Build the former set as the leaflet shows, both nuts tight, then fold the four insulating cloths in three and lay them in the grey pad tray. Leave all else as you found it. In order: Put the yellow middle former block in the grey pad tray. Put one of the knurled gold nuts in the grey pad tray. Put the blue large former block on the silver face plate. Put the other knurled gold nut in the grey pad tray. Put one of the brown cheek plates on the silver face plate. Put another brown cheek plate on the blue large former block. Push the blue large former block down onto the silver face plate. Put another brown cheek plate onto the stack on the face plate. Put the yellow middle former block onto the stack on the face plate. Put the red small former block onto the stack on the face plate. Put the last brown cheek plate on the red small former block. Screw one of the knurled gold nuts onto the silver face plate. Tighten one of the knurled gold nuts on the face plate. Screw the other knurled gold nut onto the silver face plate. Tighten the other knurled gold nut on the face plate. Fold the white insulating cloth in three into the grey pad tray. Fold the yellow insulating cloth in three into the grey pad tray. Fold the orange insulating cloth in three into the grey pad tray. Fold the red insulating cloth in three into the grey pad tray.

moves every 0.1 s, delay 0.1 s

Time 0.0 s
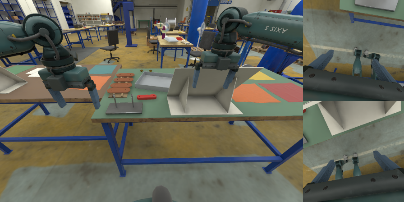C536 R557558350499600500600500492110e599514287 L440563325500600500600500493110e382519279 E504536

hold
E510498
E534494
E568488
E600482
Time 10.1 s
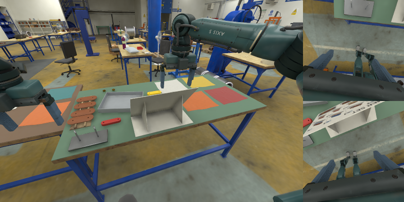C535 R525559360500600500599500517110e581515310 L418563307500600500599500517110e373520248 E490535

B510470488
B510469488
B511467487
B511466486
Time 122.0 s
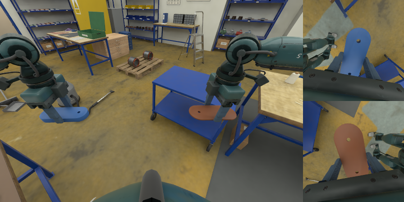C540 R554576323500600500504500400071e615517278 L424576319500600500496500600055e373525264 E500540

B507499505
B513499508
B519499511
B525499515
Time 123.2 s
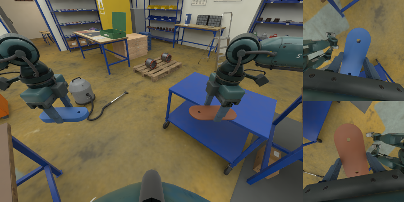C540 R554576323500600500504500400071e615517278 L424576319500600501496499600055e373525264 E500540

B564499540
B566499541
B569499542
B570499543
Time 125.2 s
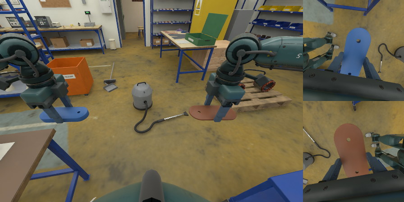C540 R554576323500600500504500400071e615517282 L424576319500600500496500600055e373525265 E500540

B532499520
B527499517
B522499514
B516499510
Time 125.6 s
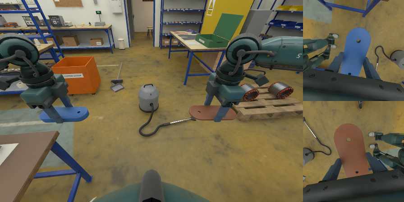C540 R554576323500600500504500400071e615517278 L424576319500600500496500600055e373525264 E500540

B510500506
hold
hold
hold
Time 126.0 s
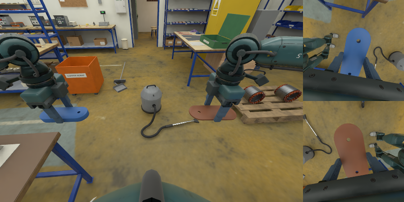C540 R554576323500600500504500400071e615517278 L424576319500600500496500600055e373525264 E500540

hold
hold
hold
hold
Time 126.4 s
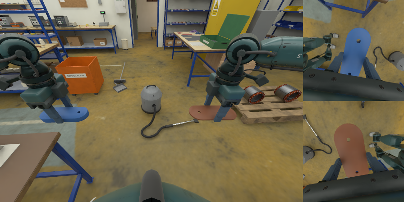C540 R554576323500600500504500400071e615517278 L424576319500600500496500600055e373525264 E500540

hold
B503500501
B508500505
B515499509
B523499513
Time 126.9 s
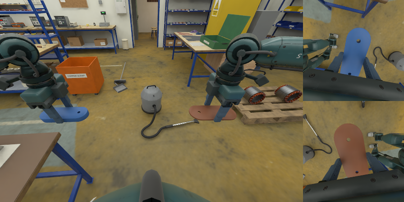C540 R554576323500600500504500400071e615517278 L424576319500600501496499600055e373525264 E500540

B530499516
B535500519
B541500523
B547499526
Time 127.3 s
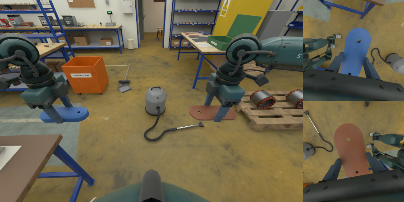C540 R554576323500600500504500400071e615517281 L424576319500600501496499600055e373525265 E500540

B552499529
B556499532
B560500534
B564500535
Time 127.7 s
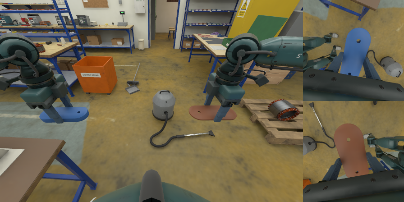C540 R554576323500600500504500400071e614517283 L424576319500600501496499600055e372525265 E500540

B566500537
B569500538
B569500539
B570500540
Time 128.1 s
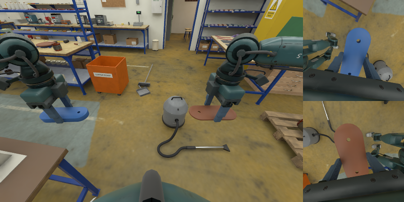C540 R554576323500600500504500400071e615517278 L424576319500600501496499600055e373525264 E500540

B571500540
B571500539
B568500538
B566499537
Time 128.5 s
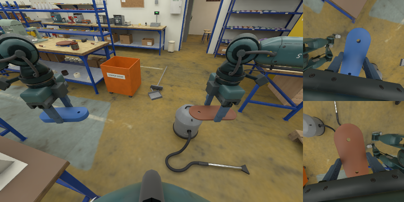C540 R554576323500600500504500400071e614517284 L424576319500600501496499600055e372525266 E500540

B565499536
B560500533
B557500532
B552499529
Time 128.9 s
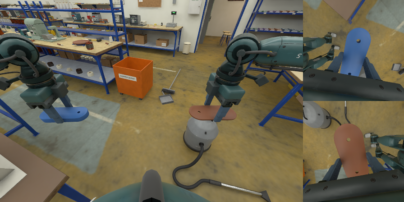C540 R554576323500600500504500400071e615517278 L424576319500600500496500600055e373525264 E500540

B548499527
B542500524
B536500520
B530499516
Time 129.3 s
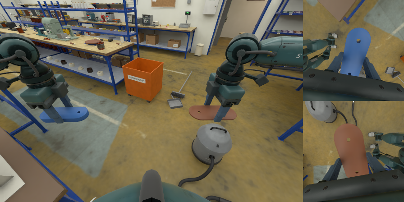C540 R554576323500600500504500400071e615517278 L424576319500600500496500600055e373525263 E500540

B523499513
B516499510
B510500506
hold
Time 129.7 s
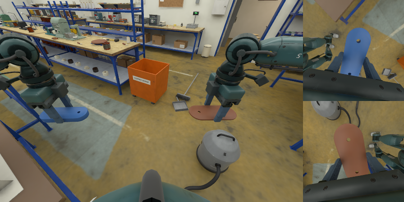C540 R554576323500600500504500400071e615517279 L424576319500600500496500600055e373525264 E500540

B505500502
B511501504
B519502507
B526502511
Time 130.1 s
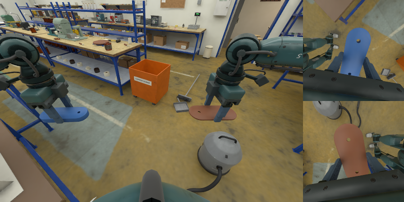C540 R554576323500600500504500400071e615517279 L424576319500600501496499600055e373525265 E500540

B533503514
B539504516
B544505518
B550505520
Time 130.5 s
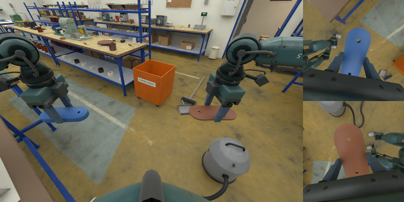C540 R554576323500600500504500400071e615517278 L424576319500600501496499600055e373525264 E500540

B555505522
B559506525
B562507526
B565508527
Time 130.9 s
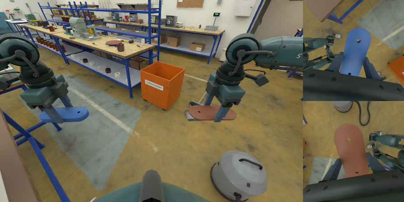C540 R554576323500600500504500400071e615517278 L424576319500600501496499600055e373525264 E500540

B568508528
B569508528
B569507529
B570508529
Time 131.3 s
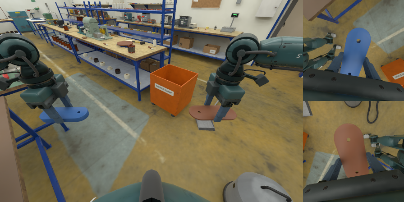C540 R554576323500600500504500400071e615517278 L424576319500600500496500600055e373525264 E500540

B569508528
B567507528
B566507528
B563507526
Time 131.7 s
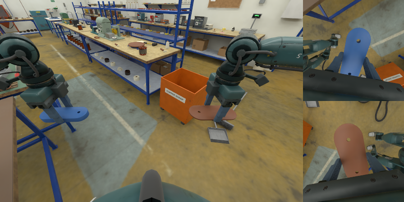C540 R554576323500600500504500400071e615517278 L424576319500600500496500600055e373525264 E500540

B560507524
B556506523
B551505521
B546505519
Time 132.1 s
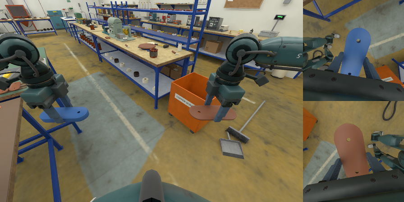C540 R554576323500600500504500400071e615517278 L424576319500600500496500600055e373525263 E500540

B541504517
B534503514
B527503511
B521502509
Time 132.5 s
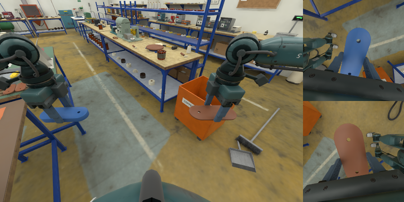C540 R554576323500600500504500400071e615517277 L424576319500600500496500600055e373525263 E500540

B514501506
B507500503
B503500501
B506500503
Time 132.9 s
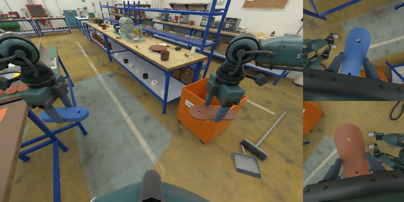C540 R554576323500600500504500400071e615517278 L424576319500600500496500600055e373525263 E500540

B513500507
B520500510
B527500513
B533500517
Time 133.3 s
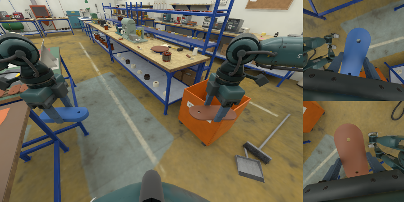C540 R554576323500600500504500400071e615517278 L424576319500600501496499600055e373525264 E500540

B539500520
B544500522
B548500524
B553500527
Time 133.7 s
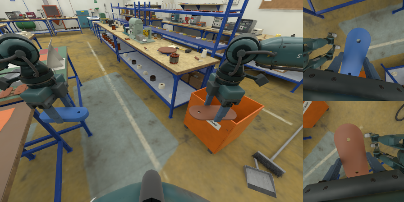C540 R554576323500600500504500400071e615517278 L424576319500600501496499600055e373525264 E500540

B557500530
B561501531
B565501533
B567501534
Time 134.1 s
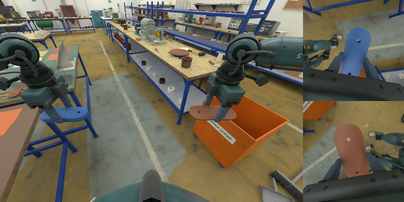C540 R554576323500600500504500400071e615517278 L424576319500600501496499600055e373525264 E500540

B569501535
B570501536
B570501536
B570501536
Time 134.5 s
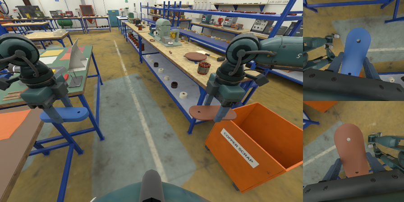C540 R554576323500600500504500400071e615517278 L424576319500600501496499600055e373525264 E500540

B570501536
B570501536
B569500535
B567500534
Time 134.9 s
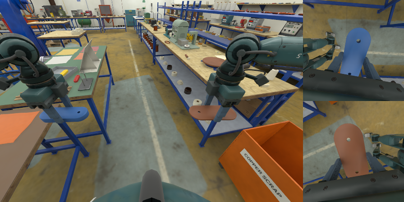C540 R554576323500600500504500400071e614517283 L424576319500600501496499600055e372525266 E500540

B563501532
B560501530
B556500529
B552500527
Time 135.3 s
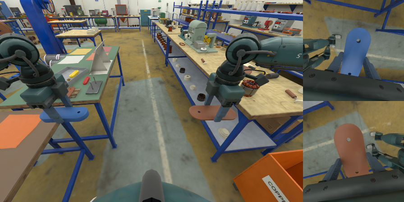C540 R554576323500600500504500400071e615517278 L424576319500600500496500600055e373525264 E500540

B547500524
B543500522
B537500519
B531500516
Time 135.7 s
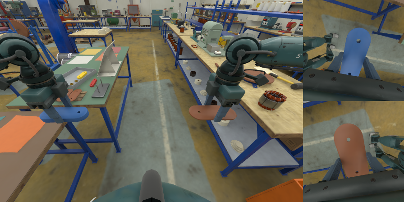C540 R554576323500600500504500400071e615517278 L424576319500600500496500600055e373525264 E500540

B525500513
B519500510
B512500506
B506500503
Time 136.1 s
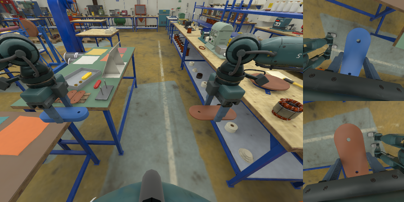C540 R554576323500600500504500400071e615517278 L424576319500600500496500600055e373525264 E500540

B502499501
B502497503
B505495506
B508493509
